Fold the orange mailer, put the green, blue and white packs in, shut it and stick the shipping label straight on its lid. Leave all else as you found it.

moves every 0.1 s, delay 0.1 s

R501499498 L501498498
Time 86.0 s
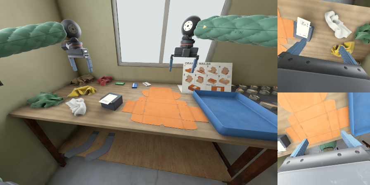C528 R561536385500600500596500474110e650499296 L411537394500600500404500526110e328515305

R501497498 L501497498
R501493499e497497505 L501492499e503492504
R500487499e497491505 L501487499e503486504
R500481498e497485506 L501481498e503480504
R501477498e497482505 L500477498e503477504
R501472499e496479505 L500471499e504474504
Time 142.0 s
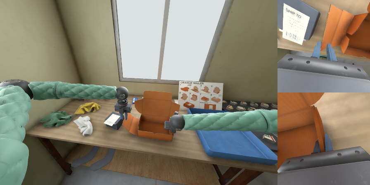C528 R562649378509585551599500483010e663554299 L472624379500600500599500483020e352548345

R528500494
R523500496
R514500498
hold
hold
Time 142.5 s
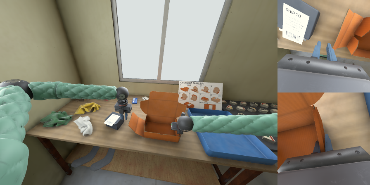C528 R572649376509585551599500483010e669553290 L472624379500600500599500483020e352548346

hold
hold
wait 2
L502498498
hold
hold
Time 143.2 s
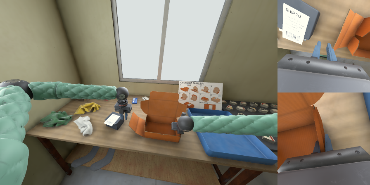C528 R573649376509585551599500483010e670553290 L472624379500600500599500483020e352548346

hold
R501502499 L500512500500500498500e502504502
R501504499 L499524501500500496500
R500505499 L498530501499500495500
L499528501499500495500
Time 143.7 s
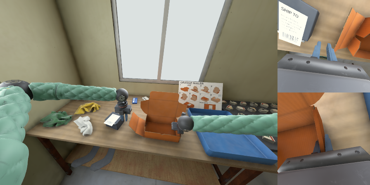C528 R573649376509586551599500483010e669553290 L472628379503600499599497483020e351549345

L505517499499500492500
R501503499 L510506498499500490500
L511499497499500488500
L512497497498500488500
L516493496498500488500e497503498
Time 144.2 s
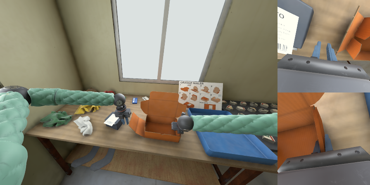C528 R573650376508586550599500483010e669553290 L474637379515599497597485483020e348555342

L519489496498500488500
L514490497
hold
hold
hold
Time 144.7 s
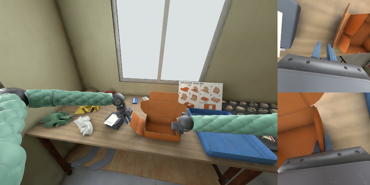C528 R573650376508586550599500483010e670553291 L481634378532595495593468484020e346556341

hold
L503500499499500494540
L506502498498500488500
L507504498498500485500
L509505497498500485500
L515506496497500485500
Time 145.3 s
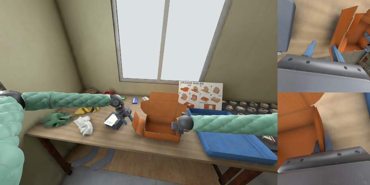C528 R573650376508586550599500483010e669553291 L482635378542591493589458485051e343559337

L520506496497500486500
L521505496498500486500
L521506495498500485500e506515504
L523506494497500484500
L525505494497500485500
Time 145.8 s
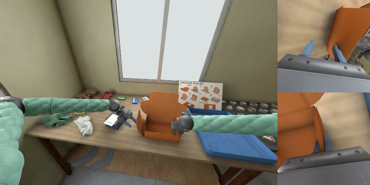C528 R573650376508586550599500483010e670553291 L490638377563577489576436487060e342566336

L525499494499500489500
L526492494500500494500
L526485494500500499500e518499518
L528482494500500502500e521493522
L531485494501500504500e527488527
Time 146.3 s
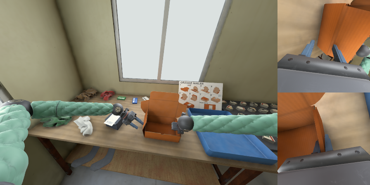C528 R573650376508586550599500483010e670553290 L503637374577563487562422489060e347571340

L534490493502500507500e533488531
L525496494503500515500e538480533
L515501496504500523500
L507504498504500527500
L505505498504500526500
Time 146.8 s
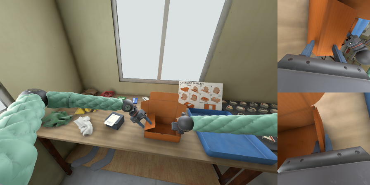C528 R573650376509586550599500483010e669553291 L516634372563577489576437487060e361562353

L502503499503500517500
hold
L498500499501500502500
hold
hold
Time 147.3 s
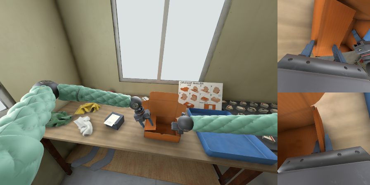C528 R573650376508586550599500483010e669553291 L516635372543590493589457485060e372555361

L502507503505499510500e524490513
Re498505502 L504513508510498520500e545479524
L506514511514498525500
L505514513516498524500
L504522519520497517500
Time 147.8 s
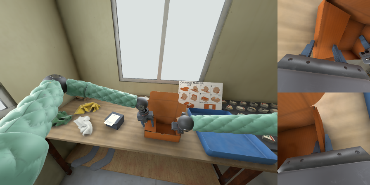C528 R573650376509586551599500483010e669553291 L518639375522597504596479483060e385548368

L504524525523498509500
L502518519517499503500
hold
hold
hold
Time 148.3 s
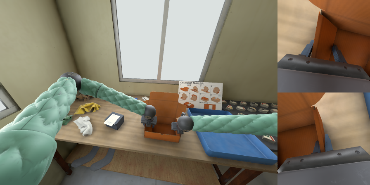C528 R573650376509586550599500483010e669553291 L519648383506595531599499483060e400547373

L495500506506500504460
L491501512511500506460
L490500514512500504460
L492499511509500501490
L494500508506500501490
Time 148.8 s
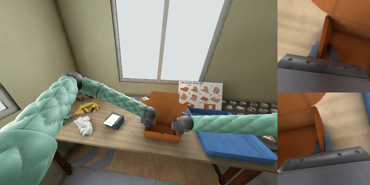C528 R573650376509586550598500482010e669553291 L517648387502592540598505483031e400546373

L495501505503499501490e502501501
L497499501500499495470e490504497
L497498500498499489500
L497499499498500486500
L498498499498500487500
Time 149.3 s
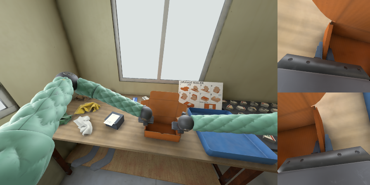C528 R573649376509586550598500483010e669552291 L514647389510589544599498483009e394546371

L498498500499500494500
L498498500500500503500
L500499499501501506500
L501499499501501504500
L500499499500500501500
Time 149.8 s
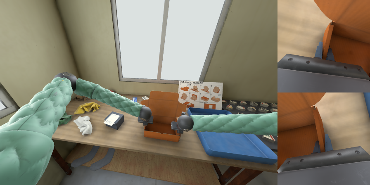C528 R573649376509586550598500483010e669552291 L514647390510589544599498484009e394546371

hold
hold
L500506499500500500507
L500513499
L500520499
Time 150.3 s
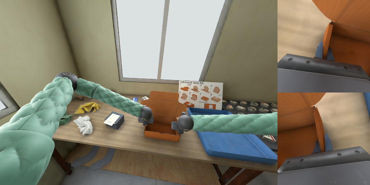C528 R573649376509586551598500483010e669552291 L514647389508589545599500483008e395546372

L500525499
L500522501
hold
hold
hold
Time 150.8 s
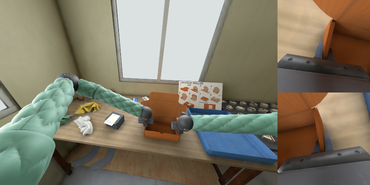C528 R573649377509586551598500483010e669553292 L514650390507592539598500483009e396548373

hold
R500508501503499500540 L501513503507500499540
R499512502503500499540 L501511503507500499540
R501515502502500496540 L499512504508500502540
R503517501501499492540 L497514504508500506540
R505517501502500490525 L495516504509499509540
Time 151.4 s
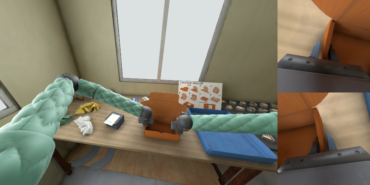C528 R573649378510586550598499483024e668553294 L514650390507592539598500483026e397548374

R506517502502500490500 L495516505509499509538
R505517502503501492500 L496516505509499506500
R503516503505501495500
L500517504
R501513502 L502514501
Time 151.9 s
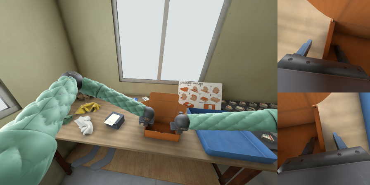C528 R575650378518587546598488484060e666551298 L512650391496591541598512483083e402546376

R498496494 L502492492e507496501
R495477484 L502466481e503480499
R492459477504506497500 L499442472506498501500e499468496
R491447473501512499500 L491431469503494500500e492464492
R492451473496522503500e493480506 L471444474498486499500
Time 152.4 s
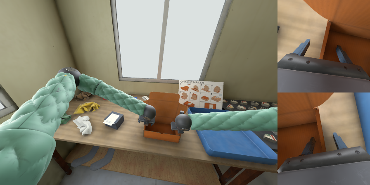C528 R572642370520586547597487482060e665546292 L512638382495589544598513484087e399538371

R495457476492531506500e492483508 L452460487494478499500
R503466479491535508500e498489501 L440483506492474498500
R513471478491536509500 L436498521492472497500
R525477477492536510500 L445505537492473496500
R531483476493536511500 L458503548493474496500
